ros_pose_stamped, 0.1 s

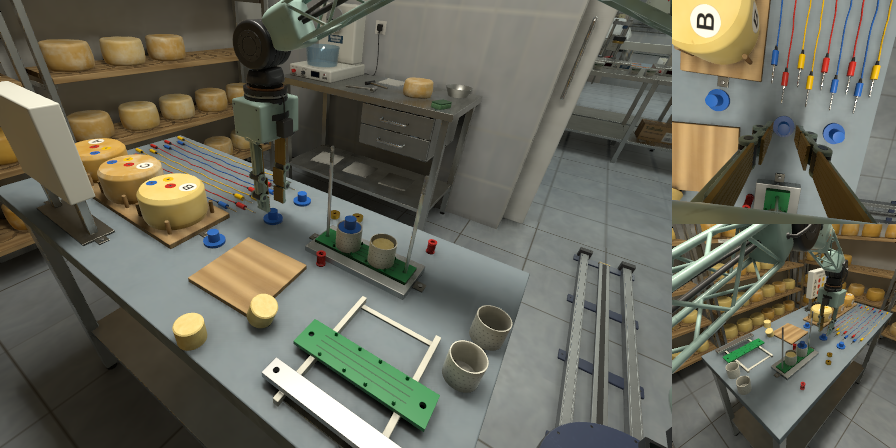R 1059 195 68, 0 0 -100, 0 -100 0, 44. Base. Camera 529 717 496, 45 -70 -56, -82 -57 6
pose: {position: {x: 1.0587, y: 0.1949, z: 0.0682}, orientation: {x: -1.000, y: -0.001, z: 0.000, w: 0.002}}
gripper: {position: 0.0439}
base: {forward: 0.0000, left: 0.0000, turn_left: 0.000}

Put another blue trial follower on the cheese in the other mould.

pose: {position: {x: 1.0584, y: 0.1958, z: 0.0552}, orientation: {x: -1.000, y: -0.001, z: 0.000, w: 0.002}}
base: {forward: 0.0000, left: -0.0001, turn_left: 0.000}
